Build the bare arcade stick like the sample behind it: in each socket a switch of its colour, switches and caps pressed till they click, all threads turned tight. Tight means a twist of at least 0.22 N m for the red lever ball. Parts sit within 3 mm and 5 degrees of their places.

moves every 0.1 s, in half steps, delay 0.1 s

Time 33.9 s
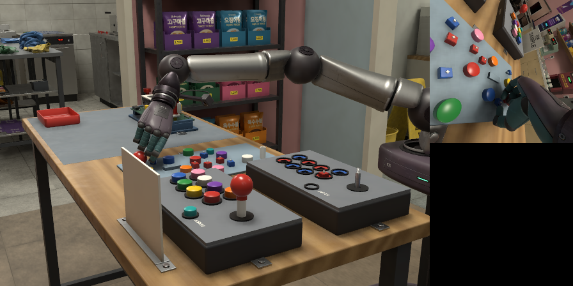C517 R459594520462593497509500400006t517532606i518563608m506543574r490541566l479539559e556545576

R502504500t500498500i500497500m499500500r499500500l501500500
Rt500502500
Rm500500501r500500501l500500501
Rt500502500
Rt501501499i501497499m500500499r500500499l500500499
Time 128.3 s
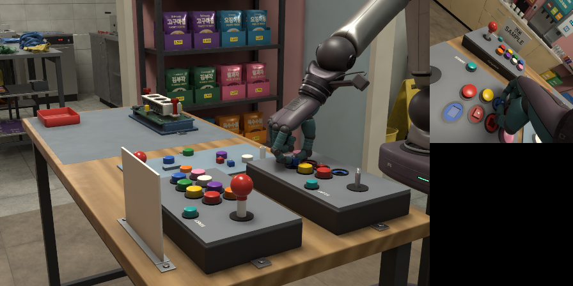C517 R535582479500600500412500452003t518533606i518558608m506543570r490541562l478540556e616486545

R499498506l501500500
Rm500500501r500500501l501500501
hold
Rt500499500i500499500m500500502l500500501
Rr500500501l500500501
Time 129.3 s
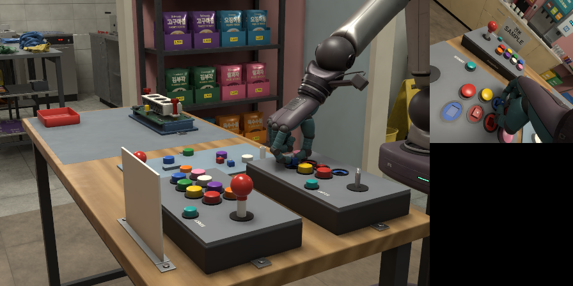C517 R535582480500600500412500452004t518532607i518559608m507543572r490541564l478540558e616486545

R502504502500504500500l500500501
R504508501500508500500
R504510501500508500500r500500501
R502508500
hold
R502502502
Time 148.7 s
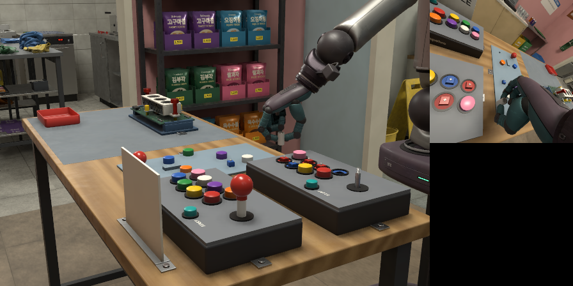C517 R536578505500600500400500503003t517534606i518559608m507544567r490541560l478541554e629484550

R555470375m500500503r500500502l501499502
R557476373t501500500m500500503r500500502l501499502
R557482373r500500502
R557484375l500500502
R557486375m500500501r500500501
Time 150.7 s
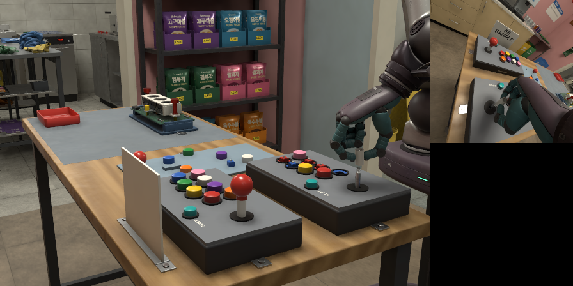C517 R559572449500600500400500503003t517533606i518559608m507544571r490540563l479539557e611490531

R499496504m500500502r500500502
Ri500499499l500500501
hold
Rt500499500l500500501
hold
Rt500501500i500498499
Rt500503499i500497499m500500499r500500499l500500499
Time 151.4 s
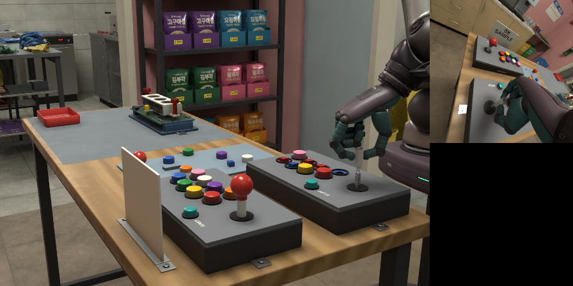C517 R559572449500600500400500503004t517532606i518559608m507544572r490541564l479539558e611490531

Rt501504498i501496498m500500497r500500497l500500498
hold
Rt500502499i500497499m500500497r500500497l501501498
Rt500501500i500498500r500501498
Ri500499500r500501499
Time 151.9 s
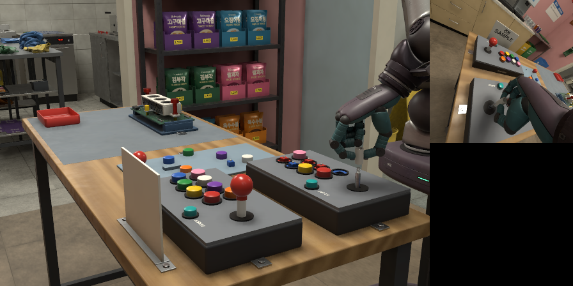C517 R559572449500600500400500503003t518534606i518559608m507544568r490541561l479540556e611490531

Rm500500501r500500501
Rm499500502l500499501
Rt499500500m499500503r500500502l500499502
R502500502i500499499
R502506502m500500502r499500502
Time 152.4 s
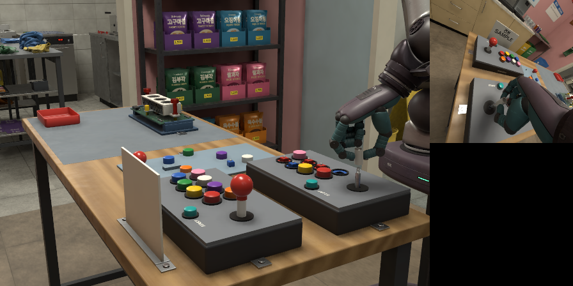C517 R559572449500600500400500503003t517533606i518559608m506543570r491541562l479539557e611490531

R502514502l500500501
R502520502m500500502
R501524504r500500501
R501532504
R504538503t501501500
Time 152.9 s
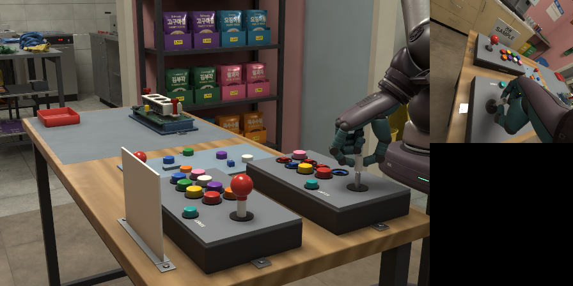C517 R559576449500600500400500503003t517533606i518560608m506543572r490541564l479539558e610490530

R504538503
R504534503m500500499
R502520502t500501499i500498499r500500499
R502510502
hold
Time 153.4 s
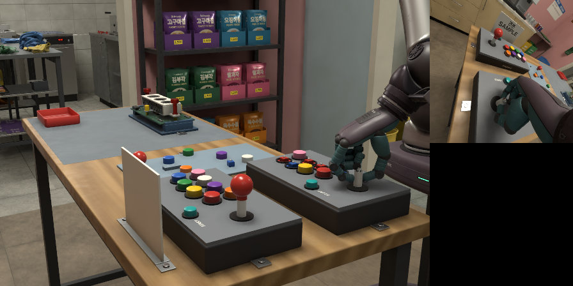C517 R559582449500600500400500502003t517533606i518559608m506543572r490541563l479539558e609491528

Rl500500499
Rm500501499
Rr500500499
Ri500499500
Rt500499500i500499500m500499501r500500501l500500501
R500494502t500497501i500502500r500500501
R500490502t500495502i500504500
R502470502t500493501i499508499m500500501
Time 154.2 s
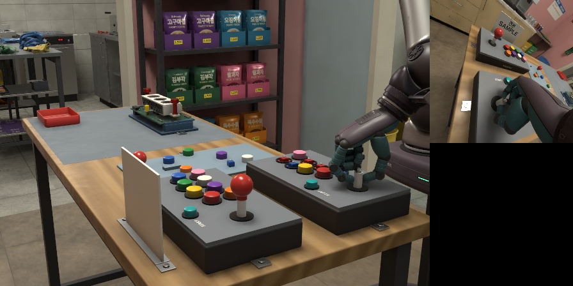C517 R559582449500600500400500503007t517530607i518561608m506543572r490541564l478539558e609491528

R502444502t500496500i499506500m500500502r500500501l501500501
R502436502t500498499r500500502
R502454502l501500501
Rm500501501
Rl500500501
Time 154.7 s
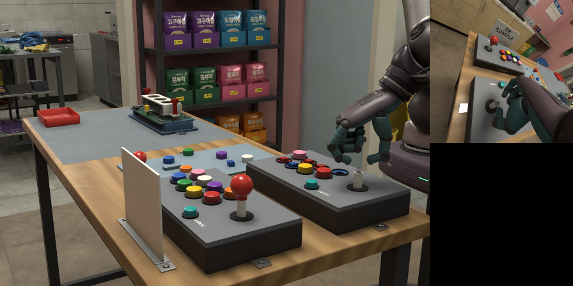C517 R559573449500600500400500502014t517526607i517567608m506543574r490541565l479539559e611490531

hold
hold
R490488517500510500500t499497500i499504500
R475480533500522500500
R453484558500534500500i500503500
R436496580500542500500t500499500
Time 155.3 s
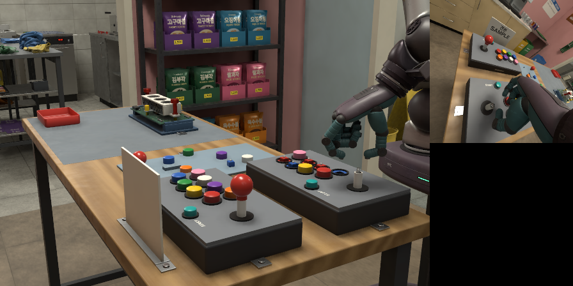C517 R556571453500600500401500512019t516523607i517571608m506544574r490541566l479539560e612489532

R423508598500548500500e486500516
R416514605500550500500
R414518609500550500500
R414522609500548502500
R414522609500548502500
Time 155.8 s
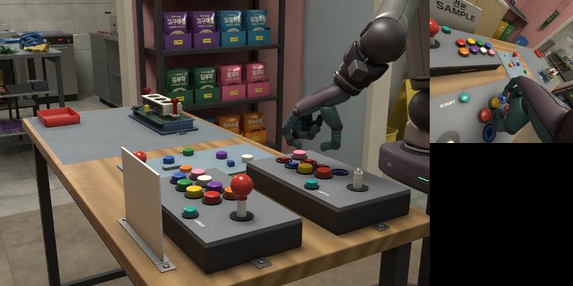C517 R539574474500600500411500545019t517523607i517571608m506544574r490541566l479539560e609490534

R414524609500550500500
R414524609500550500500
R414528609500550500500
R416530607500548500500
R418534603502550500500e439530499
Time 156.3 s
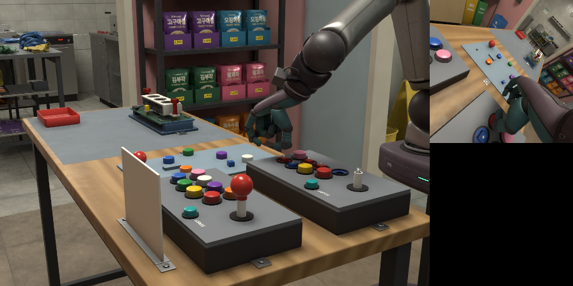C517 R521580496500600500432501573019t517523607i517571608m506544574r490541566l479539560e601493534

R426542594502550500500
R433548583500550502500
R448548567500548502500
R462542551500546502500
R477526531500532500500
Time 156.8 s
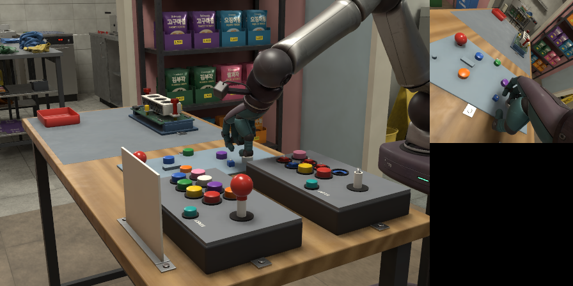C517 R508589512500600500461500592019t517523607i517571608m506544574r490541566l479539560e588500533

R490512515500518500500
R497502506
hold
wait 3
R502512502500502500500t501511500i501489500
R502524502500504500500t500502499i500497499m500500499l500500499
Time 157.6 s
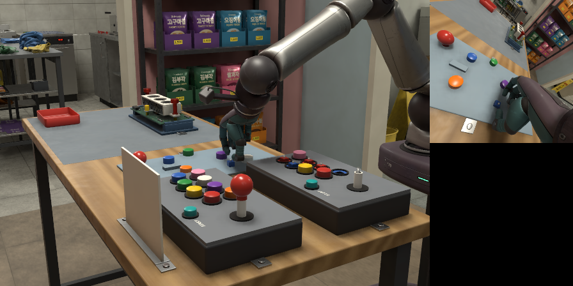C517 R506591514500600500469500595019t517523607i517571608m506544574r490541566l479539560e586502532

R502526502t500503500i500496500m500499500l501500500
R500520502t500502500i500499499m500500501
R502510502t500499500i501495499m500500499r500500499l500500499
Rt501501500i501495500m500501500r500500501l500499500
Rt500503500l500500501
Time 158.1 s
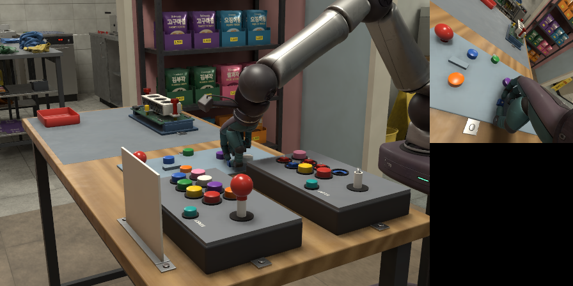C517 R506595514500600500470500596010t517529606i518563607m506543574r490541565l479539559e584504531

R500500502m500500501l500500501
Rt500504500i500499500
Rt501500499i500498499r500500499l500500499
Rt500501499i500496499m500500497r500500497l501500498
R502494502t500501499l501500497
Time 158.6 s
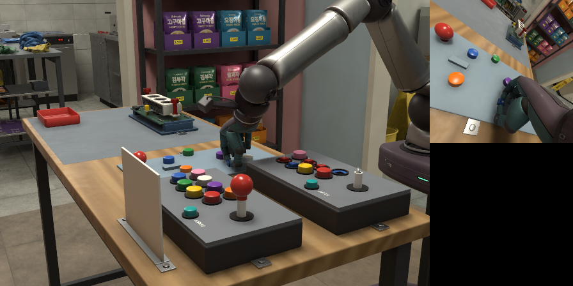C517 R506595514500600500470500596005t518532606i518560607m506544574r490541566l478539560e584504531

R502488502t500502499m500500497r500500497
R509474495t500503499i500497499m500500497r500500497l500500497
R522456485500496500500m500500497r500500497
R541442466500494500500t500501500m500500497l500501498
R562436448500492500500i500498499r500501499
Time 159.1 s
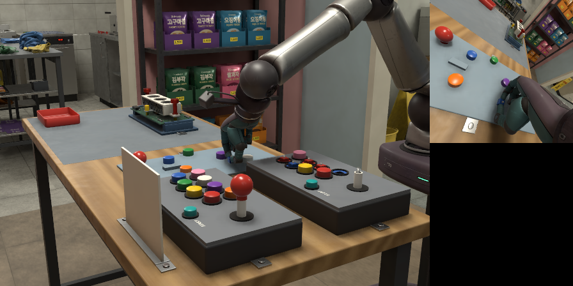C517 R508591513500600500470500595003t517533606i518559608m506544569r490540561l479539555e588501531

R578438435500492500500m500500501r500501500l500501500e549470499
R590446426500492500500t500500499r500500501l500500501
R594456423500492500500m500500502r500500502l500500502
R597464419500490500500m500500502
R597474417500490500500t500500501m500500502r500500502l501500502
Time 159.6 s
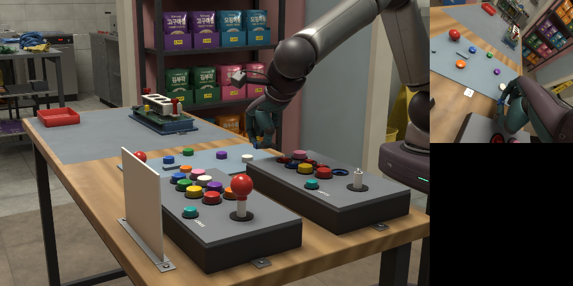C517 R524579498499600500464500593003t517533606i518559608m506544569r490541562l478540556e598495530

R599484417500492498500
R599496417500492498500t500501500
R599502417500492498500t500501499
R594506421500490500500e514502476
R587512430498492500500t500500499
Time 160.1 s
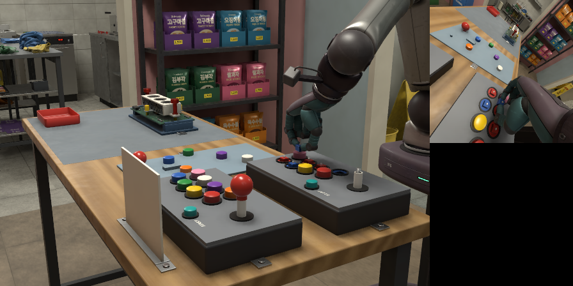C517 R544577480500600500458500591003t518533607i518559608m506543571r490541564l479540558e604494525

R571520444498492500500i500499500m500500501
R555528457498492500500
R536526473
R518516486500496500500i500498499
hold
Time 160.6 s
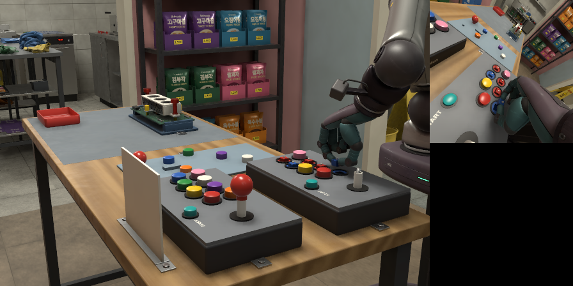C517 R557582470500600500453500588004t518532606i518559608m507543572r490541564l479540558e605495521

R502500500
hold
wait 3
R502504502500502500500
R502508502500504500500
R502510502
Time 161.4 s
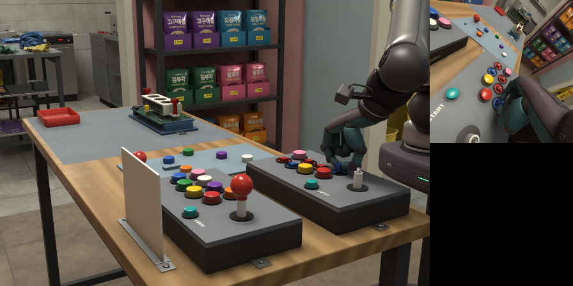C517 R557583469500600500453500588004t518532606i518559608m507543572r490541564l479540558e604496520

R500508502
hold
hold
hold
Rm500500499
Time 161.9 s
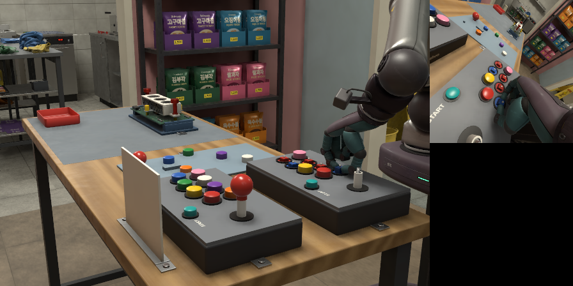C517 R557584469500600500454500589004t518532606i518559608m507543572r490541564l479540558e604496520

Ri500499500m500500499
Rt500499500i500501500m500500501
Rt500496501i500504500m500500501
Rt500496500
hold
Rt500501499i499502500
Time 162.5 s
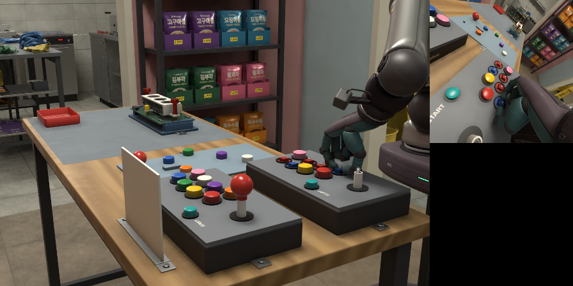C517 R557584469500600500454500589009t518529606i518563608m507543572r490541564l479540558e604496520

Rt500501500
hold
R502498502
R502494502
R502484500
R505476497i500501500m500500501r500500501l500500501
R508476485r500500502
R514484476i500501500m500500502
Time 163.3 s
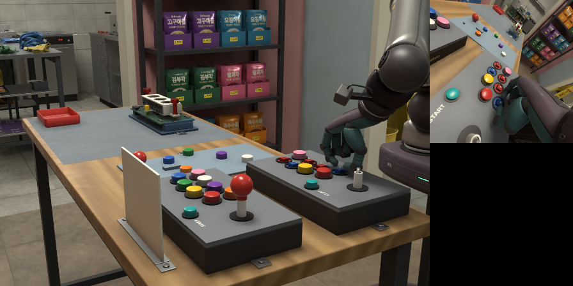C517 R558581468500600500454500589009t518529606i518564608m507543573r490541565l479540558e605496520

R514496476l500499501
R510506483r500499501
R505520497
R499528504
R497536510
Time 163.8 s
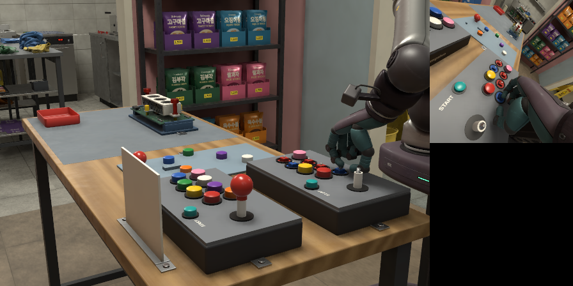C517 R559583465499600500454499589009t518529606i518563606m507543574r490540566l479539559e604497518

R497542510
R497540506i499503504
hold
hold
R500530498i498507510
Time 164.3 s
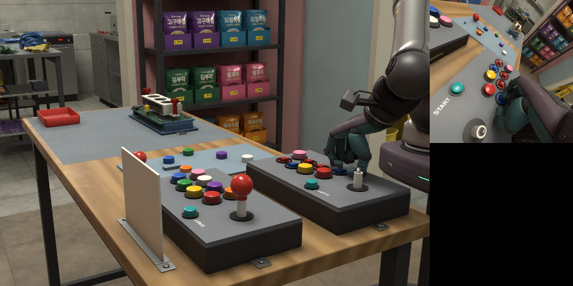C517 R559585467497600501455498589007t518529606i519559599m507543574r490540566l479539559e604497517

Ri497509511
Ri497510513
R498512502499498494500t499488501i495526512
R491480509499494494500t498488501i495530511
R471464532499486494500i494532510
R442460566499476496500t499496500i497520504e511470564
R422460592498468500500i501495498e515464579
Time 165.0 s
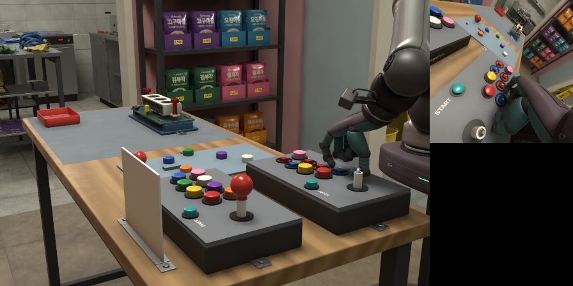C517 R556582469500600501451499587034t516518607i514589611m507543574r490540566l479539559e605495522

R412474604498462500500i502488497
R408482608500460500500i502489498
R405488610500460500500i501495499
R405494610500462502500
R405504610500462502500
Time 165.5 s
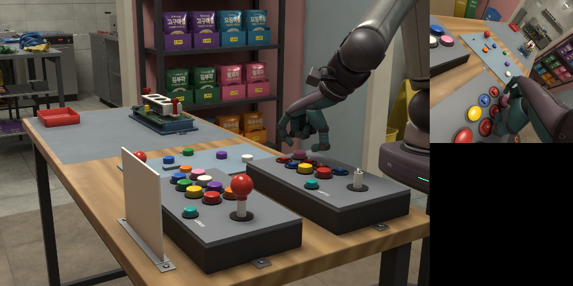C517 R537577490501600500429501571029t516516607i516578608m507543574r490540566l479539559e609489537

R406516608500460502500
R406526608500460502500
R408534606500460500500
R410538606500462502500
R415540601500462502500
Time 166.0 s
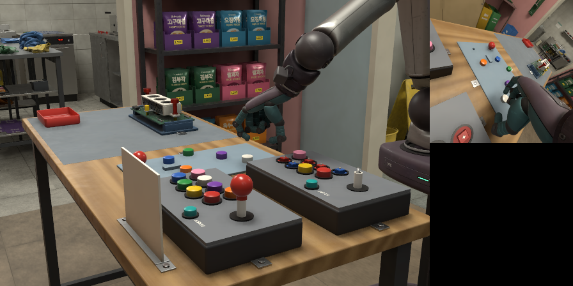C517 R518581511501600500412501548029t516516607i516578608m507543574r490540566l479539559e608489544

R420540593500462502500e458514538
R430536581500460502500
R444534565500460502500
R461526545500468502500
R480516525500480502500
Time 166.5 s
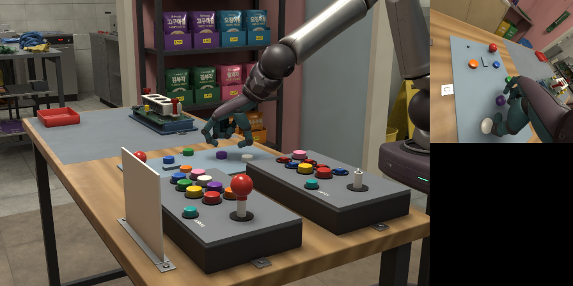C517 R503589528500600500402500522029t516516607i516578608m507543574r490540566l479539559e601491552

hold
hold
hold
hold
hold
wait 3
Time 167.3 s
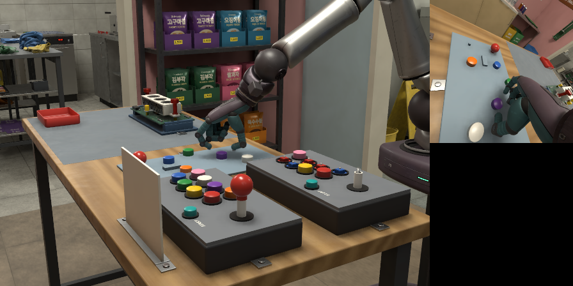C517 R501591530500600500401500516029t516516607i516578608m507543574r490540566l479539559e600492553

R502500498
hold
hold
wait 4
R502510502t502511499i501489500
R500522502
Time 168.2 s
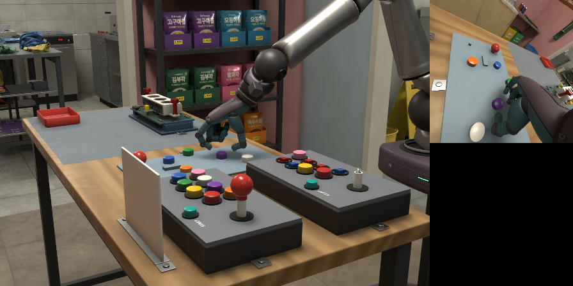C517 R501591530500600500401500516026t516518607i516575608m507543574r490540566l479539559e600492553

R500526502t501503499i500499499
R500520502t500501499i500499498m500500499r500501498l500500499
Rt499498500i500497500m499500500r499500500l500500501
Rt500501500i500496500l500500501
Rt500502501i500500501m500500501r500500501
